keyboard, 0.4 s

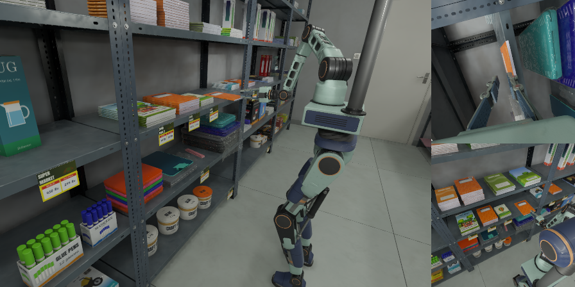R 204 282 1608, -84 11 53, 10 99 -5, 24. Base. Camera 1263, 2 38 93, 100 -5 0

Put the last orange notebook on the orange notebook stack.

> a14 f31 w9 i3 q1 j4
